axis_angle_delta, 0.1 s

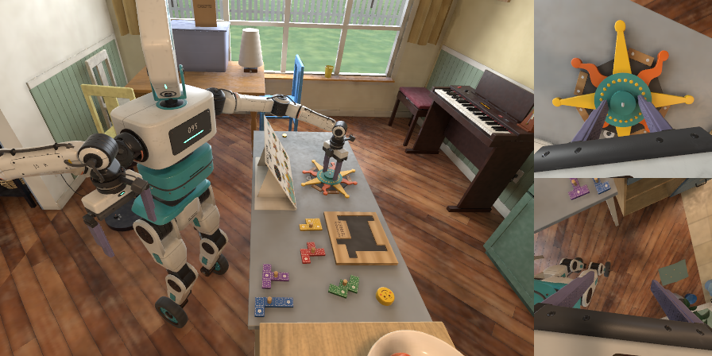R 240 -370 320, 0 0 -100, 0 -100 0, 128. L 526 541 36, 0 0 -100, 87 -50 0, 68. Base. Camera 779 -637 917, -36 69 -62, 87 49 3

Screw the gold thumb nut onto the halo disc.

right position: 0.0 0.0 0.0
left position: -0.4 0.3 2.0; rotation: 0.00 0.00 1.00 1.0
base: 0.0 0.0 0.0
